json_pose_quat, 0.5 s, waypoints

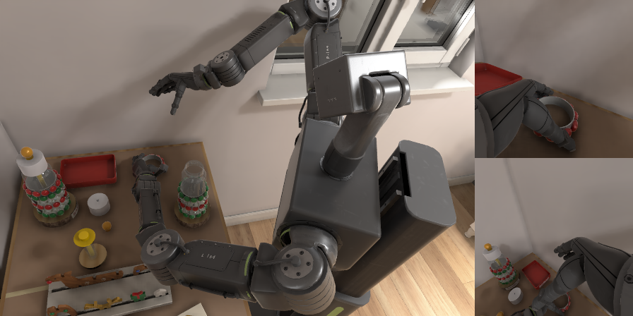R 501 -170 341, 39 59 -71, 83 -56 0, 81, tips 13 -10 103, 18 89 104, 3 90 105, -11 90 102, -24 88 86. L 563 -198 17, -13 -79 -60, -96 25 -12, 81, tips 13 9 104, 18 -90 104, 3 -91 104, -9 -90 101, -22 -86 87. Base. Camera 203 464 915, 7 -66 -74, -96 -26 14
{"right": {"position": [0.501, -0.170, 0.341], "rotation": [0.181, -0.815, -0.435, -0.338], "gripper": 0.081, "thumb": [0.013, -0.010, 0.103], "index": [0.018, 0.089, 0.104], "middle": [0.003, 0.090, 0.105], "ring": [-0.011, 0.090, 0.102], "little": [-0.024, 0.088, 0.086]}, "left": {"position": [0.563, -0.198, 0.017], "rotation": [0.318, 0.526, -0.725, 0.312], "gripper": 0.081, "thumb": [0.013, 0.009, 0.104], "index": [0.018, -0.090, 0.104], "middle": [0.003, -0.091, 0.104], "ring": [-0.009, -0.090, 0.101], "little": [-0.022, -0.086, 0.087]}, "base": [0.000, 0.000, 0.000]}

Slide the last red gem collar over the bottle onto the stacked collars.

{"right": {"position": [0.502, -0.170, 0.340], "rotation": [0.180, -0.815, -0.436, -0.338]}, "left": {"position": [0.560, -0.197, 0.055], "rotation": [0.324, 0.526, -0.724, 0.307], "gripper": 0.071, "thumb": [0.012, 0.001, 0.106], "index": [0.017, -0.085, 0.105], "middle": [0.003, -0.087, 0.105], "ring": [-0.011, -0.087, 0.102], "little": [-0.024, -0.086, 0.086]}}
